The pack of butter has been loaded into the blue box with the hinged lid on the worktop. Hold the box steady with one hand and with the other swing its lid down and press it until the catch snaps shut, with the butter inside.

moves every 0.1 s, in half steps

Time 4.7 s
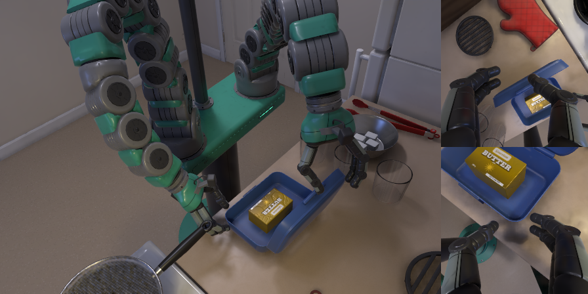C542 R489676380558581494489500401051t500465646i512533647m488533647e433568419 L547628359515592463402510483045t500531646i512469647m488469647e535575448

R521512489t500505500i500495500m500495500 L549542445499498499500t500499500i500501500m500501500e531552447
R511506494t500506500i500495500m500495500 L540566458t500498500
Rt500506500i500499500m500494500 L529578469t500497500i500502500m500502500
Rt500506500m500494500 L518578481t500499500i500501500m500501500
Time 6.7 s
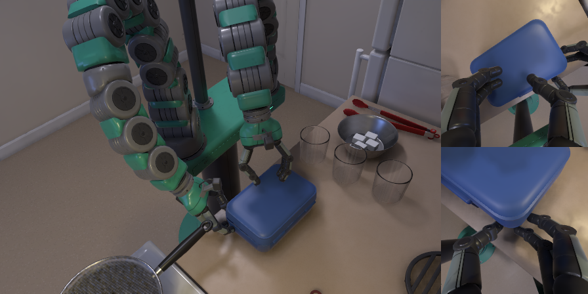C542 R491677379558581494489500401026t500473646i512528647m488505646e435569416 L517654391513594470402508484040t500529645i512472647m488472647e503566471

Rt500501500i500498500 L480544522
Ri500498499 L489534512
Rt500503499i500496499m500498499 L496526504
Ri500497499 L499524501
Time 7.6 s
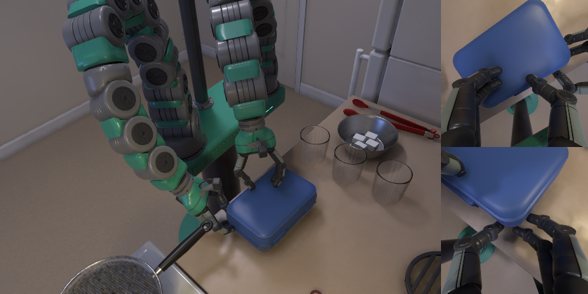C542 R491677379558581494489500401024t500474645i512527647m488503646e435569416 L514661393512595470402507484039t500528645i512472647m488472646e499569472

R475478512t500501500i500499500 L503480500t500515501i500489500m500488500
R464456521t500499500i500501500m500501500 L500448503t500521500i500484500m500483500
R463434525t500493500i500507500m500513500 L500424508t500518500i500482500m500482500
R464418527t500487501i500512500m500524501 L502410515i500486500m500487500
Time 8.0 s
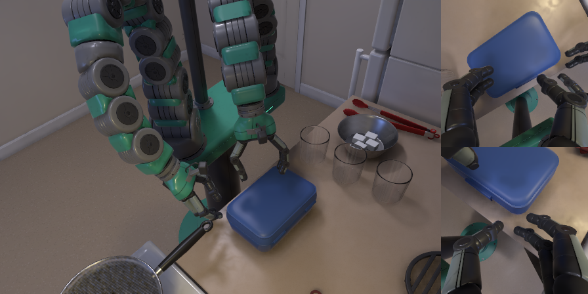C542 R483666383558581493488500401031t500471645i512529647m488509646e433563426 L514649394513595470402508484078t500549645i512455647m488454647e500565475

R468412525t500483500i500517500m500532501 L502406518
R472410521t500483500i500517500m500530501 L501412528
R477416516t500489500i500510500 L501420528
R485432513t500496500i500503500e518470542 L501440525
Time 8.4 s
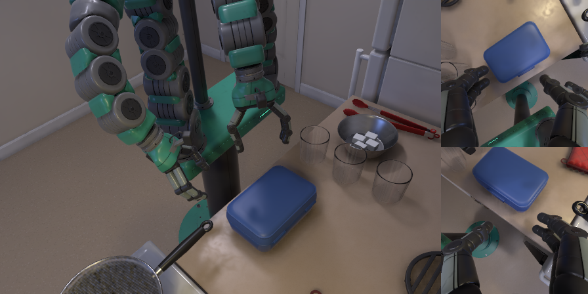C542 R478648388558581493488499401072t500454645i512546647m488540647e436553441 L515631400513594470402508484085t500552646i512449647m488449647e501556483

R490452510t500501500i500499500e515480525 L501458517
R494476503t500503500i500497500 L500480511
Rt500502500
hold
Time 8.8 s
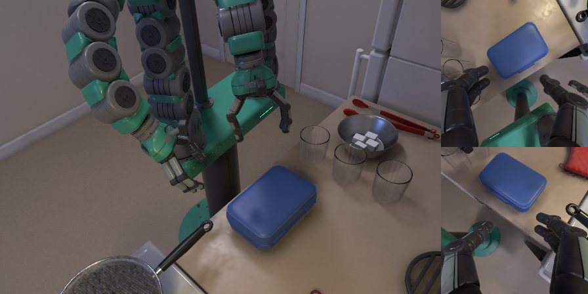C542 R477644389558581493489500401070t500456645i512544647m488543647e439550445 L515627402513595470402508484086t500552645i512449647m488449647e501553486

hold
hold
hold
hold
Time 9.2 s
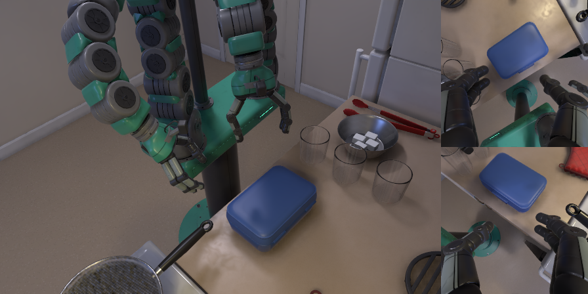C542 R477644389558581493489500401070t500456645i512543647m488543647e438550445 L515627402513595470402508484086t500552645i512449647m488449647e501554485

hold
hold
hold
hold
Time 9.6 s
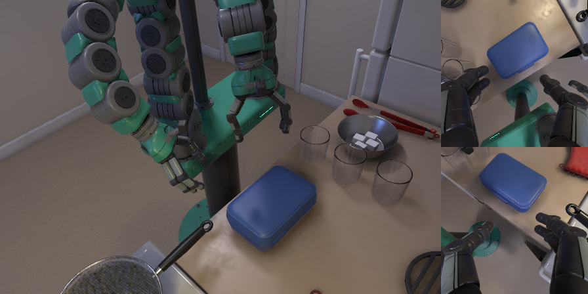C542 R477644389558581493489500401070t500456645i512543647m488543647e438550445 L515627402513595470402508484086t500552646i512449647m488449647e501554485

done
